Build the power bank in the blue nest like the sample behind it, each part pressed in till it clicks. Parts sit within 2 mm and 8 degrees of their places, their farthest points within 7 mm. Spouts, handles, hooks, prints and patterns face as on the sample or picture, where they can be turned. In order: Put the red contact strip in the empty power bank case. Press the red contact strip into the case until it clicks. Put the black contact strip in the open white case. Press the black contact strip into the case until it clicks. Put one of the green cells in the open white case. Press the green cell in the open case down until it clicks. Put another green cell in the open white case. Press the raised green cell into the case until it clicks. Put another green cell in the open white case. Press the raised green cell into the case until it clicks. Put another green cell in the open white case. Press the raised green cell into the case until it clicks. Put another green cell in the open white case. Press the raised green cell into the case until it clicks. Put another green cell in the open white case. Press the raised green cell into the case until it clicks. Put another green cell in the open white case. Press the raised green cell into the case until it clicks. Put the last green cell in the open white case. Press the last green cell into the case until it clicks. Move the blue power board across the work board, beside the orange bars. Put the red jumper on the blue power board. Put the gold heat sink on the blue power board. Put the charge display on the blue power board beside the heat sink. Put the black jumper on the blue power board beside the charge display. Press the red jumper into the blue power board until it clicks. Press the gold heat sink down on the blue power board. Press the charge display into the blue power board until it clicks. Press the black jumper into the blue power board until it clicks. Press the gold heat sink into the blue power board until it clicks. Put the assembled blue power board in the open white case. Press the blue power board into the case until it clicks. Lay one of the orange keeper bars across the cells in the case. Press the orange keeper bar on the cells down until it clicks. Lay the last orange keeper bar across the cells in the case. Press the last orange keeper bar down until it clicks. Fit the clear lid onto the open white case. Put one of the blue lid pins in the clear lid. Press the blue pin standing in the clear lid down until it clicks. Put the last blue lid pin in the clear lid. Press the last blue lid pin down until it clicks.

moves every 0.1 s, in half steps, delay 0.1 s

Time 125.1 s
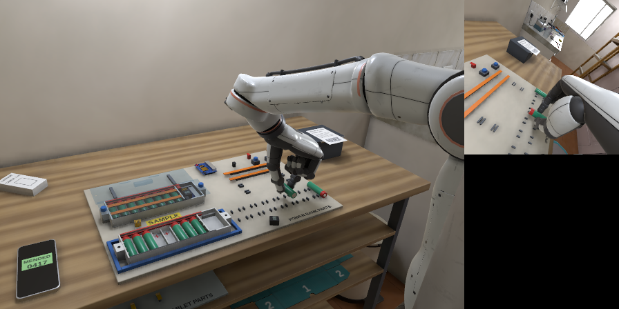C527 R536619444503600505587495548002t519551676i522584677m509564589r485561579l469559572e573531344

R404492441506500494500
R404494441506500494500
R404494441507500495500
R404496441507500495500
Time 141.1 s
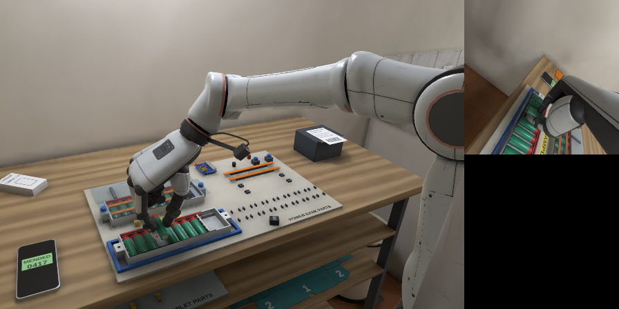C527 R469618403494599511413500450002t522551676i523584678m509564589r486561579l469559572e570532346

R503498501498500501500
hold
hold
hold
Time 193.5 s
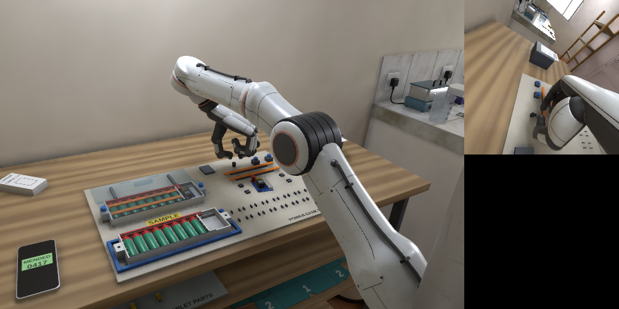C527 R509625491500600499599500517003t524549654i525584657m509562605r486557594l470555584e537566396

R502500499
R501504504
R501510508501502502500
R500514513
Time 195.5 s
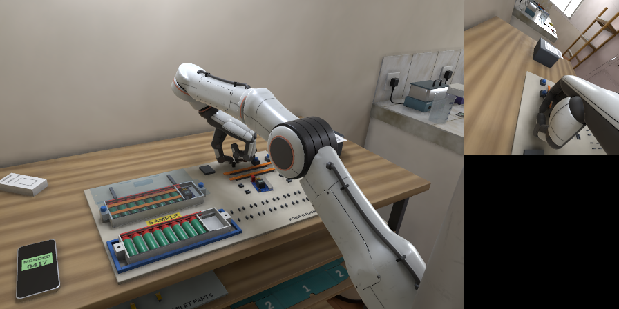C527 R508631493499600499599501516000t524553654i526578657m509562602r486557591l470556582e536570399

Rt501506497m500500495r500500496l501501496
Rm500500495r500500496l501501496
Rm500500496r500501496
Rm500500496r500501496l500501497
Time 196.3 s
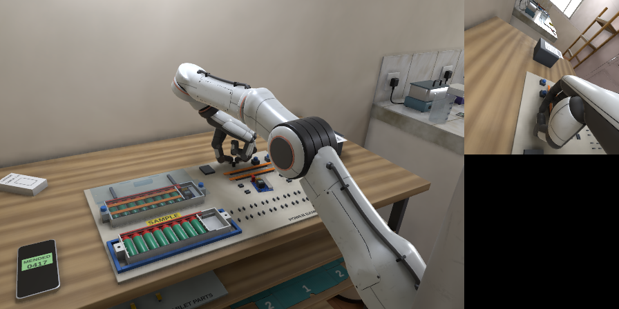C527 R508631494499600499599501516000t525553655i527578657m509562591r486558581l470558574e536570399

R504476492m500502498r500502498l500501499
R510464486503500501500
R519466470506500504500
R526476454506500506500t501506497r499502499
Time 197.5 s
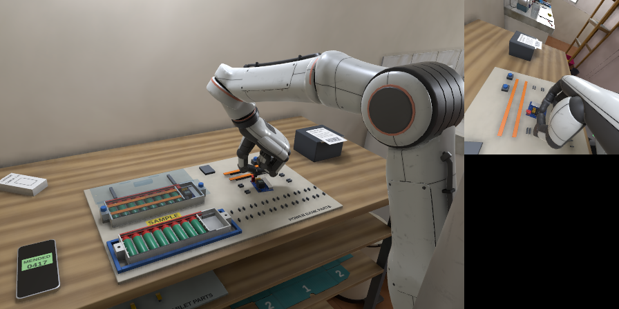C527 R525624462481597515597515520000t525553655i527578657m509564589r485561579l469559572e564534359

R511518479501500502500
R504512494
hold
hold
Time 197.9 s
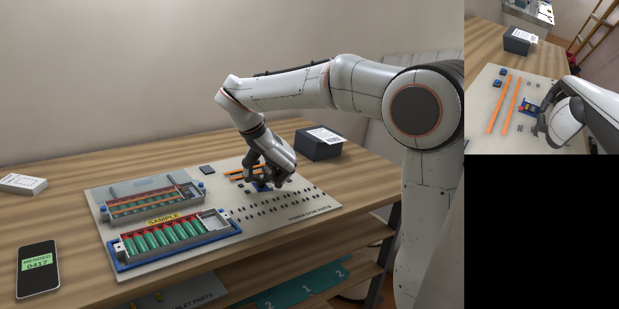C527 R526627459480597516597516520000t525553655i527578657m509564589r485561579l469559572e566534356

hold
R502508499499500498500
R502518499
R502516499
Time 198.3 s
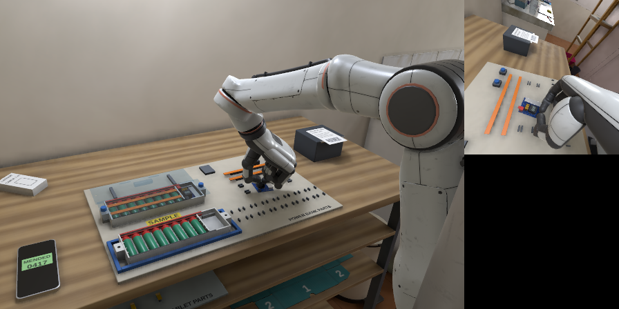C527 R526628459481597515597515520000t525553655i527578657m509564589r485561579l469559572e565534357

R502508499
R506502498
R509500497497498499500
R506498498490498489500
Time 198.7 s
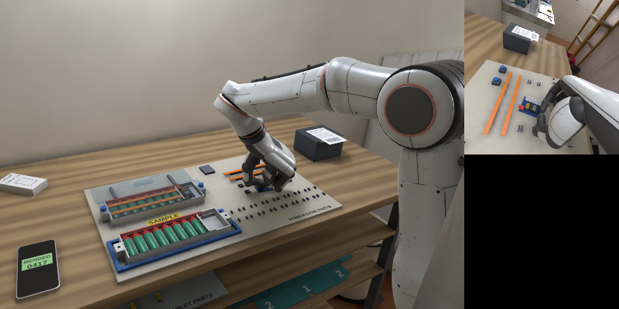C527 R527630459482597514597515521000t525553655i527578656m509564589r485561579l469559572e565534357

R499498503484500480500
R493500505480500475500
R493500505480500475500
R493500505488500485500
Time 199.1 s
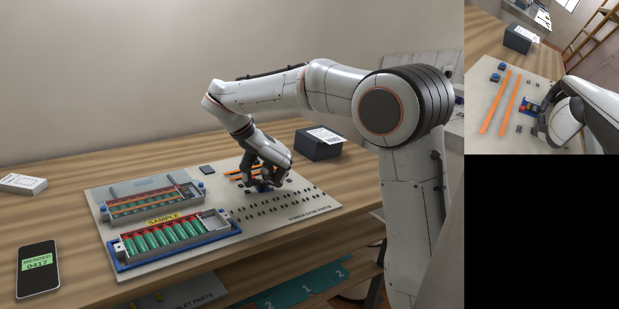C527 R527630459496600503598503520000t525553655i527578656m509564589r485561579l469559572e559537364

R494500502t500505498i500496499
Rt500502499i500499499
Rt500499500i500501500
R502500499t500498500
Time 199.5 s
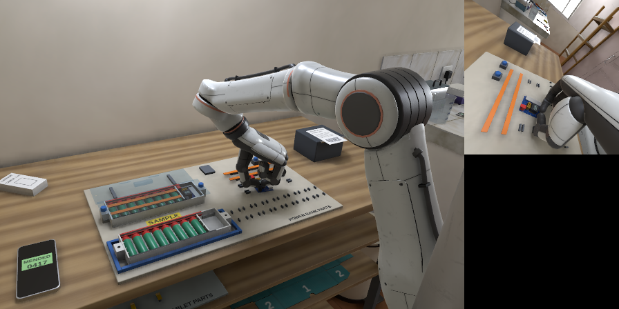C527 R526630460500600499598500520000t524554654i526578657m509564589r485561579l469559572e555540369

Rt500497500i500502500
Rt500496500i499505500m500499505r500498503l501498503
hold
Rt500499500m500499507r500498506l501498505
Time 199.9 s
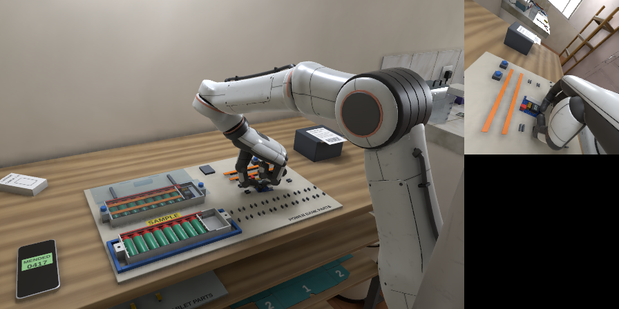C527 R526630460500600499598500520002t524549655i526583657m509563593r486559582l469558575e555540369

Ri500501500m500499507r500499506l500499505
Rm500499507r500500505l500499505
Rm499500507r500501505l500501504
Rm499500503r500500503l501500502
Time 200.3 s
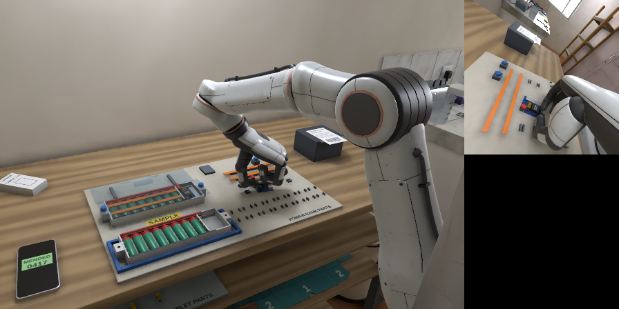C527 R526630460500600499598500520002t524549655i526584657m509562602r486559589l469557581e555540369

Rm500500503r500500503l501500502
Rm500500502r500499502
R501492497r500499502l500499502
R502486499500498500500r500499502
R504478501501488497500l501499501
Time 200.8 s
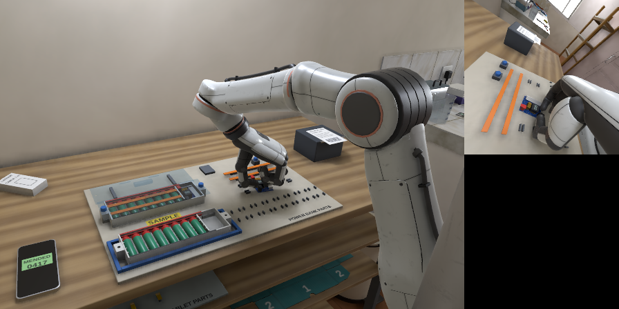C527 R526630460500600499598500520002t524549655i526584657m509561605r486558592l469556583e555539369

R507474502502472495500l501500501
R509472501505454492500
R513474502509440490500
R516476503513430489500
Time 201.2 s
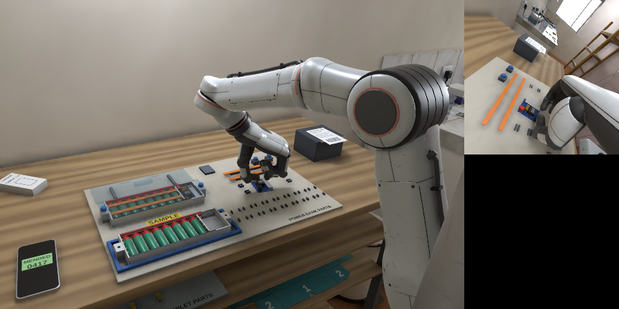C527 R527625460504600501592496540002t524549655i526584657m509561605r486557594l470555585e559537363

R515476501516426490500
R517476500517426494500
R520478501518428496500
R517480500516438496500
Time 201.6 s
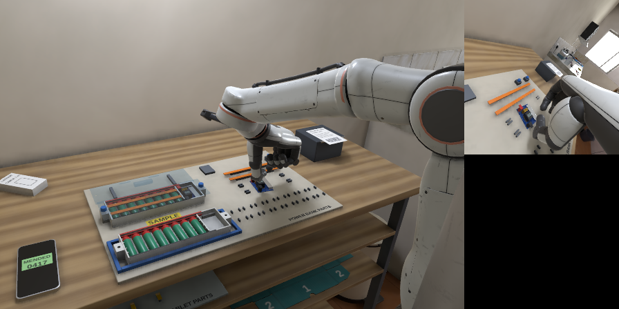C527 R531620462507598516551483584002t524549655i526584657m509561605r486557594l470556585e576531341

R515480499513448500500
R511480500509464501500
R508482499507480502500
R504488501
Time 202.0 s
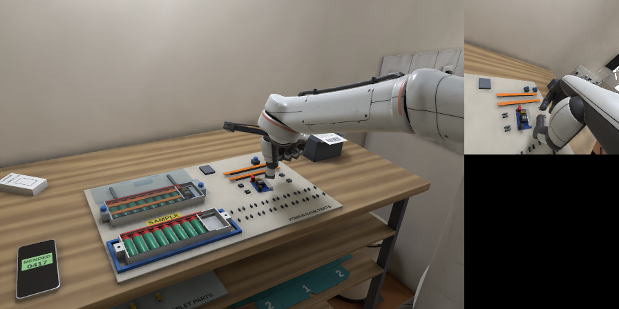C527 R533616463501597525520475595002t524549655i526584657m509561605r486557594l470556585e583531330

R502496499503498501500
hold
hold
hold
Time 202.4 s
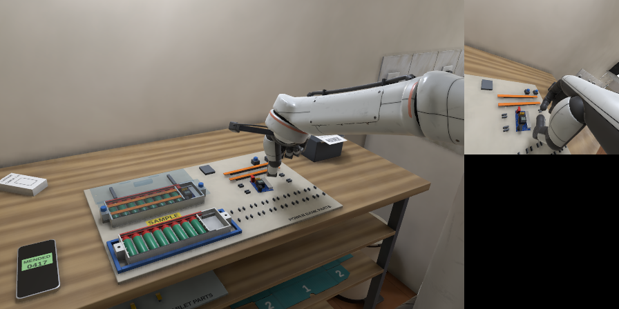C527 R533615463500596526518474595002t524549655i526584657m509561605r486557594l470556585e584531329

hold
hold
R501500502
hold
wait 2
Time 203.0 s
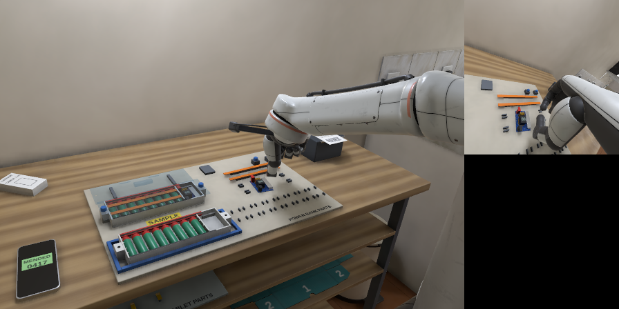C527 R533615463500596526518474595002t524549655i526584657m509561605r486557594l470556585e584531330

Rt505502501i499505502m500500502
Rt534518502i497529512m499500520r500499507l500500502
Rt558540491i498575508m497541565r498512549l499501523
Rt558561472i509597487m495616561r492572576l489531557
Rt528569457i511574475m499642516r490634541l476592549
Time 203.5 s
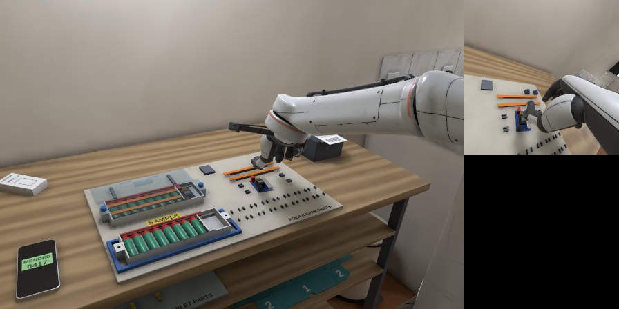C527 R533615463500596526518474595014t574577653i523643670m506582659r485560631l469555602e584531330

Rt497558457i512534480m501600476r493621496l474610509
Rt483535473i507513488r498563474l484578478
Rt489512491i502501500m500507494l496527481
Rt497491507i492470523m499471518r500491506l499503496
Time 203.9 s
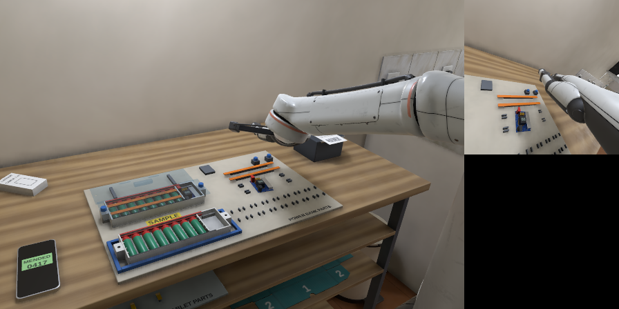C527 R533615463500596526518474595037t583646604i537698643m506710652r476696648l443670627e584531330

R502500499t494468518i486422539m499404522r503434524l504470518
Rt479449517i490390528m502365474r507377494l514418517
Rt461439503i497410507m504397435r509384439l524394474
Rt460450492i501454496m504458439r507439431l518425441
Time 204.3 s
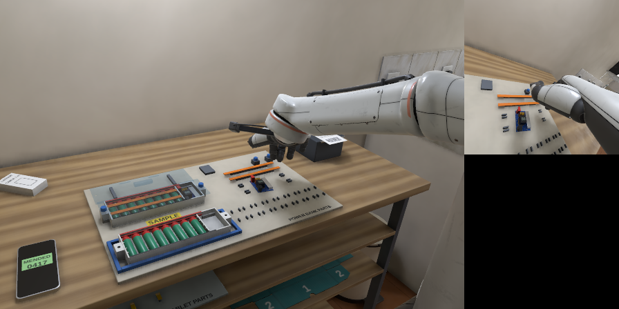C527 R533615463500597526518474595000t558594623i523586681m507569634r484569638l455580638e584531330

Rt476471492l514475449
Rt489489496i500498499m500499492r500498490l503498479
Rt492497496r500500493l501501494
R489508506t496499498r500501494
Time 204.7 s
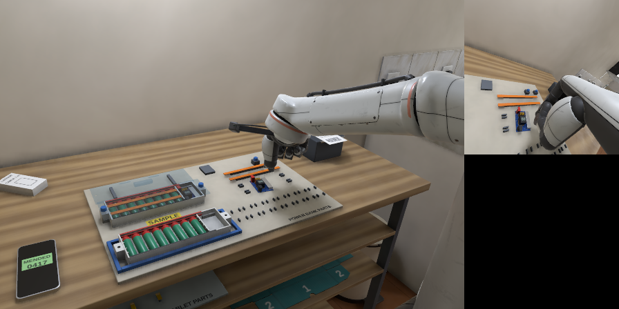C527 R533615463500596526518474595000t534563618i524569677m509562607r486556599l468555586e584531330

R470522517t497500497m500500499
R454532527
R451536528t499502497i500502501
R463528522
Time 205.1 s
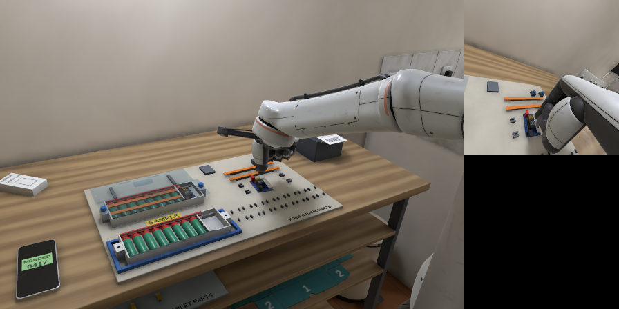C527 R526620468500597526518474595000t530561616i525565676m509562606r486557594l468555585e580531336

hold
R500498500501500502500
hold
hold
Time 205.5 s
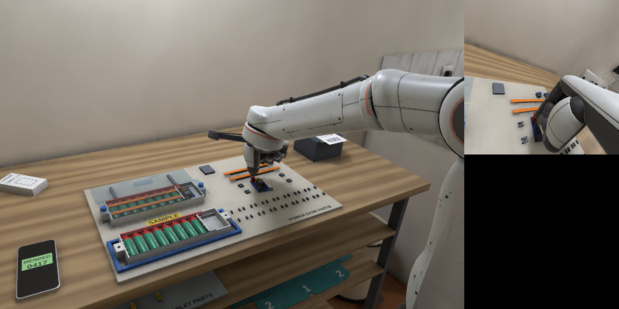C527 R522623470500597526518474595000t530563614i525567677m509562605r486557594l468555585e576531342

R502500499
hold
R502504499
R502508499
R502508499
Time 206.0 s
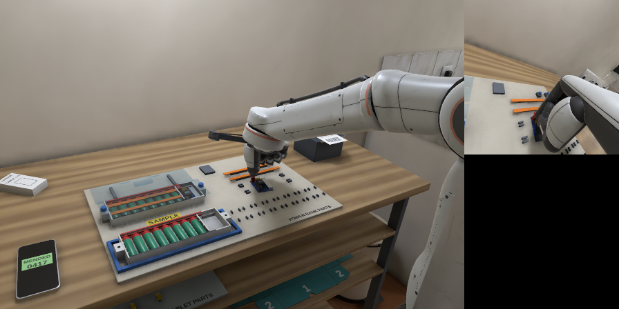C527 R522624470500597526518474595000t530563614i525567677m509562605r486557594l468556585e576531342

R502506499
R501508497
R501514497i499501500
R502520499
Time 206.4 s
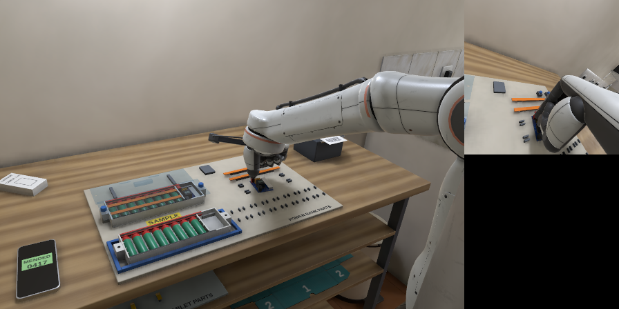C527 R522625470499596527518474595000t530563614i525567677m509562605r486557594l468556585e576531342

R504526499
R503530497i499503501
R503536497
Ri499504501
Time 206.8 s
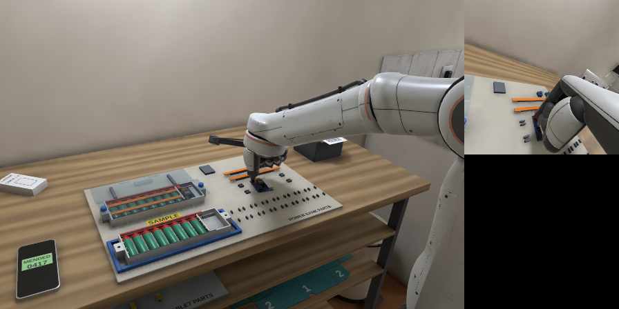C527 R522625470499596528518472594000t530563614i525567677m509562605r486557594l468556585e576531342

Ri499503501
Ri499504501
hold
R504532499
R504508501i499505502
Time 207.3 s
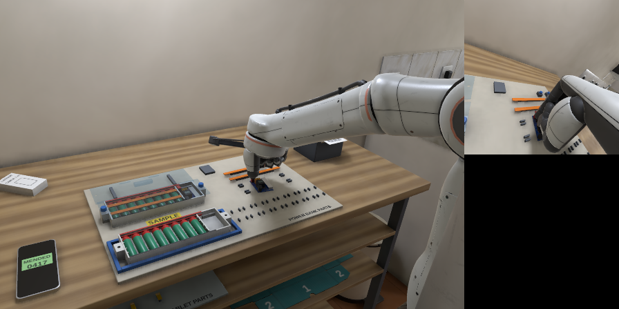C527 R522625470499596528518472594000t530563614i525567676m509562605r486557594l468556585e576531342

R504486501i499506502
R509482497i499504501
R514488493i500499500
R516498492i501496499
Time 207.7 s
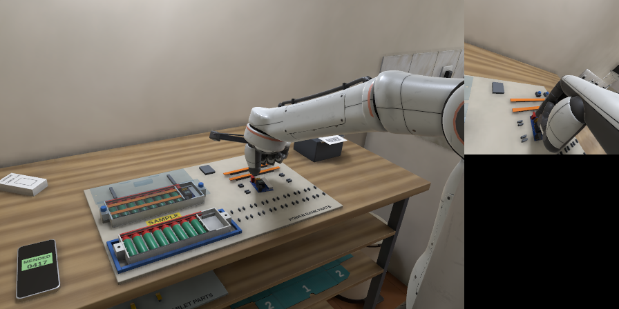C527 R523623469499596526518474595000t530563614i524572678m509562605r486557594l468556585e577531341

R514502493
R510500492
hold
hold
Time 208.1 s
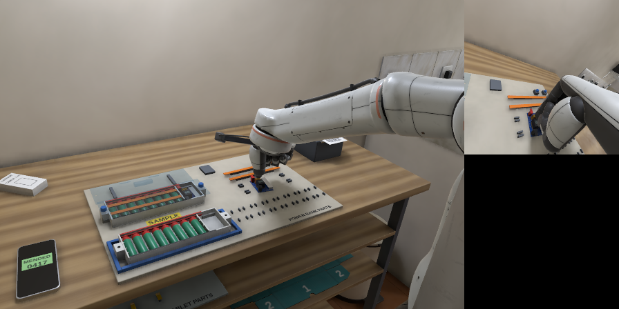C527 R526623468499596526518474595000t530563614i525568677m509562605r486557594l468556585e578531339

hold
R502504499
R502508499
R503508501
R502508499
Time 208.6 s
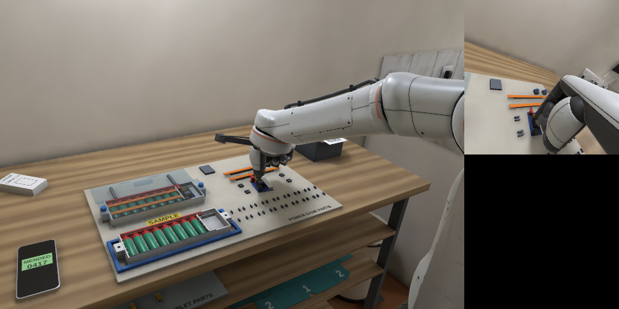C527 R526624468500597526518474595000t530563614i525568677m509562605r486557594l468556585e578531339

R502510499
R501514497
R501520497
R501526497497500499500
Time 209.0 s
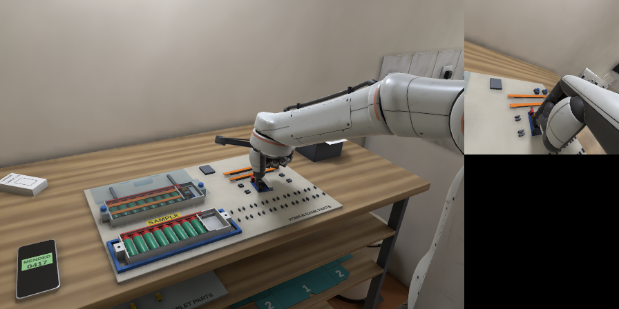C527 R526625468499596527518474595000t530563614i525569677m509562605r486557594l468556585e578531339

R502532499
R502538499i500499499
R501538497i500498499
hold
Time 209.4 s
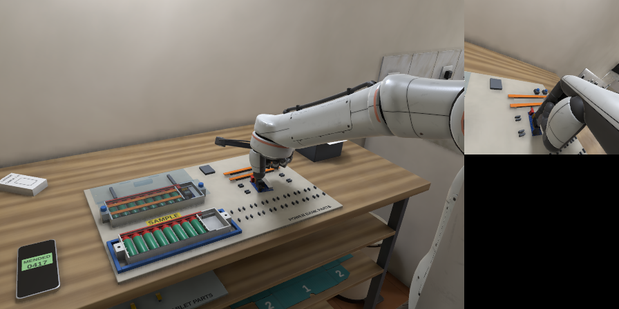C527 R526625468499596528518473594000t530563614i524569677m509562605r486557594l468556585e577531340

Ri500497499
Ri501495498
R501534497i501494498
R501510497i500497499
R503488497i501494498
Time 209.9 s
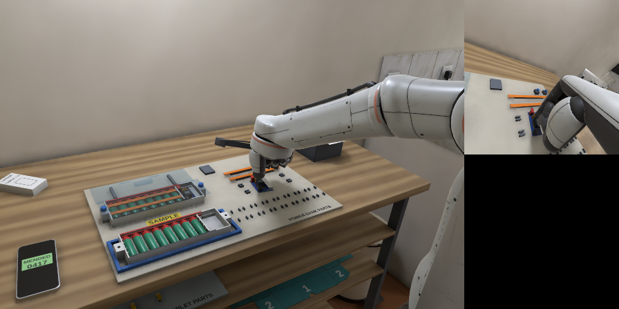C527 R526625468499596528518472594000t530563614i524569677m509562605r486557594l468556585e578531340

R505484492i500496499
R507486485i499500500
R508496480i499503501
R508500480
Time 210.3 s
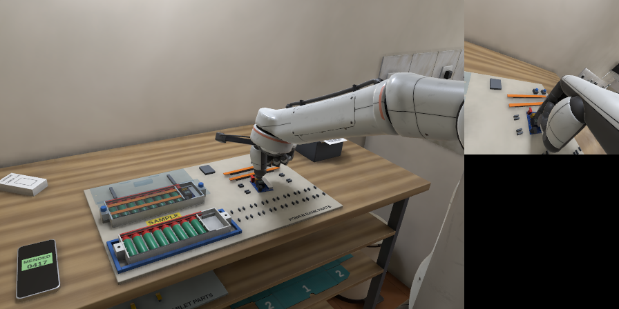C527 R527623465500597526518475595000t530563614i525566676m509562605r486557594l468556585e580531336

R506500487
hold
hold
hold
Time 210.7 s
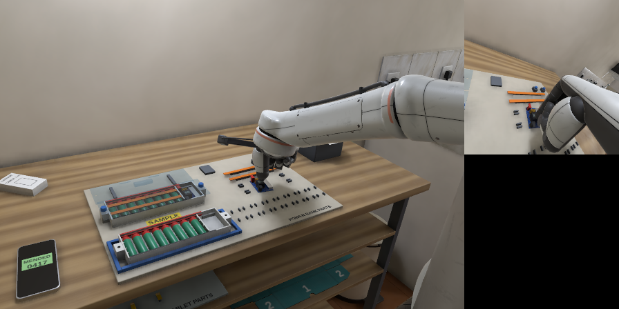C527 R527623463500597526518475595000t530563614i524568677m509562605r486557594l468556585e581531335

R500504500
R500510500
R500510500
R502508499
R502510499
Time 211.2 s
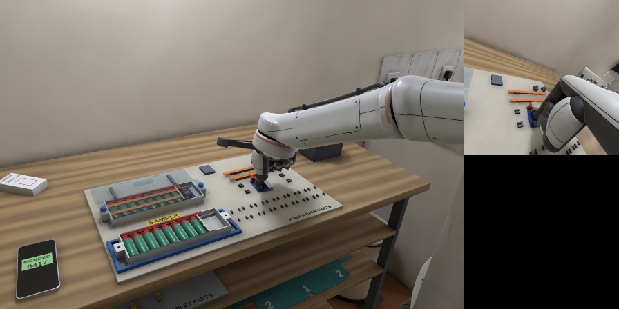C527 R527625463500597526518475595000t530563614i524568677m509562605r486557594l468556585e580531336

R502516499
R502520499
R502526499
R502534499
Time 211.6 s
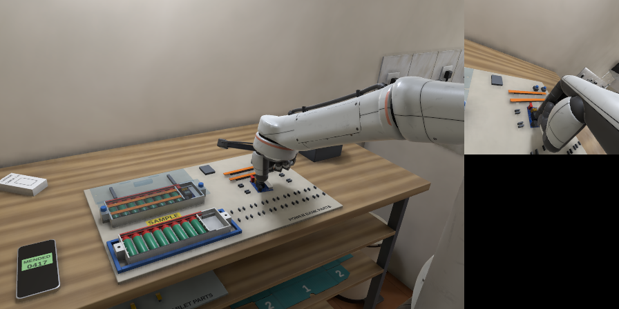C527 R527625464499596527518474595000t530563614i525567677m509562605r486557594l468556585e580531336

R501538497
R501540497i500501500
hold
hold
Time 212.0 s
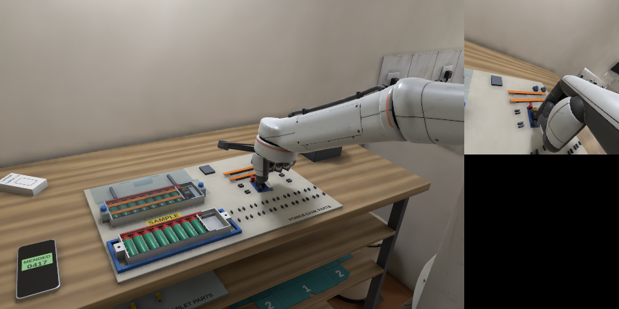C527 R527625463499596528518472594000t530563614i524568676m509562605r486557594l468556585e580531336

R502512499i500503501
R501488497i499504501
R501484491
R500488481i500497499
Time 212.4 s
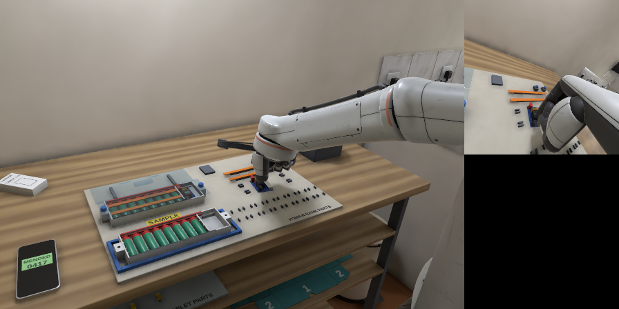C527 R527624463500596526518474595000t530563614i524571677m509562605r486557594l468556585e581531334

R499498475i500497500
R497500475
R499500485i500499500
hold
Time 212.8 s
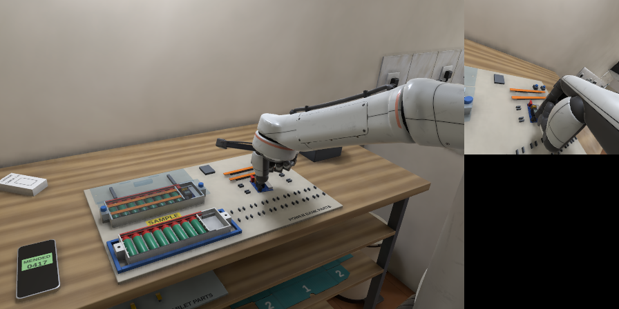C527 R527623458500597526518474595000t530563614i524569677m509562605r486557594l468555585e583531332

R502500499
hold
hold
R502504499
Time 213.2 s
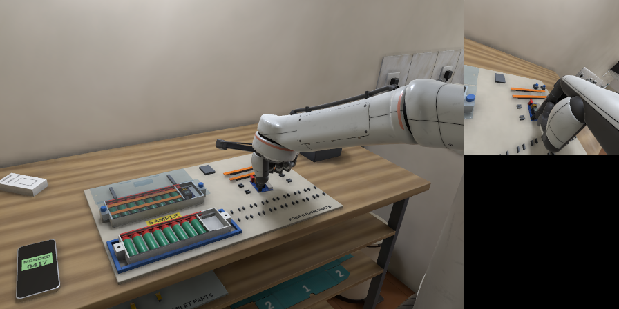C527 R527623458500597526518475595000t530563614i524568677m509562605r486557594l468555585e583531332

R500508500
R500510500
R502508499
R502510499
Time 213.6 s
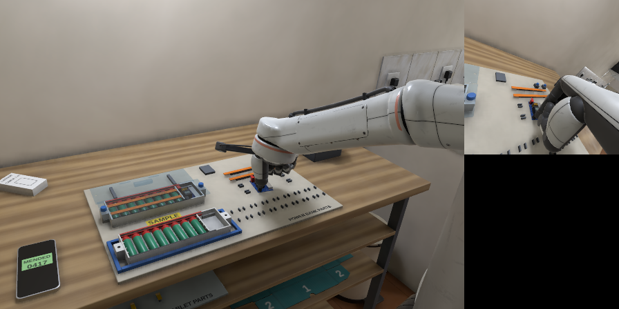C527 R527625458500597526518475595000t530563614i524568677m509562605r486557594l468555585e583531332

R502516499
R501522497
R501526497498500501500
R501534497
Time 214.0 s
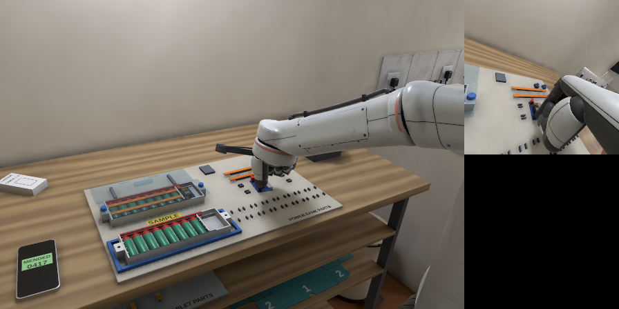C527 R527625458499596527518474595000t530563614i524568677m509562605r486557594l468555585e583531333

R502538499
R502540499
hold
hold
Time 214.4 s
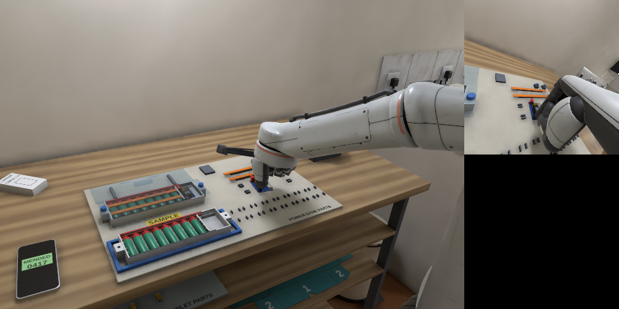C527 R527625458498596528518473594000t530563614i524568677m509562605r486557594l468555585e583531332

R500512500
R503486501
R513468512
R525458521
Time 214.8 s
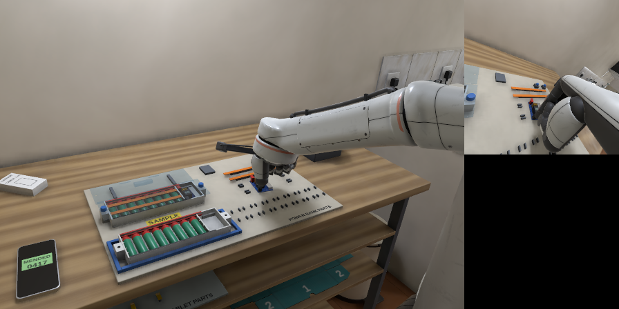C527 R528622459499597526518475595000t530563614i524568677m509562605r486557594l468555585e583531331

R530462525
R530466523
R517478513
hold
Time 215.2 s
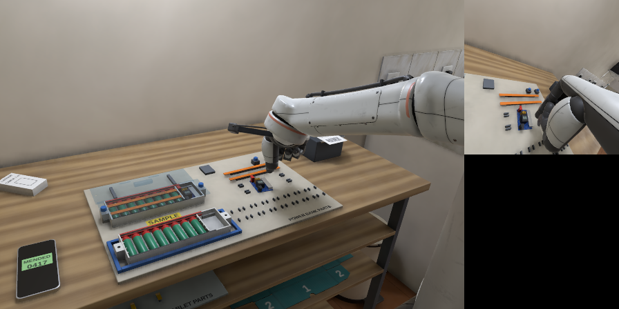C527 R533616463499597525518475595000t530563614i524568677m509562605r486557594l468555585e583531330

R500498500
hold
R501502502
R488516509
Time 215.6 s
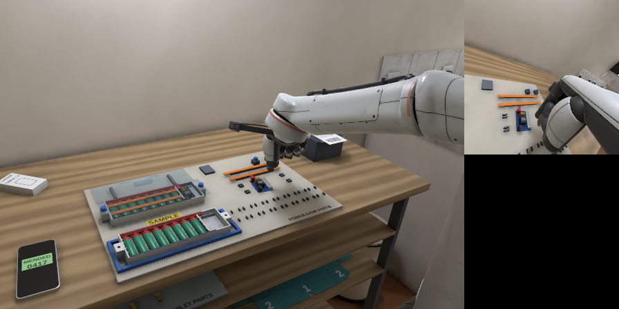C527 R533615463499597526518475595000t530563614i524568677m509562605r486557594l468555585e584531330

R474530516
R467536520
R468534518502500499500
R483520511
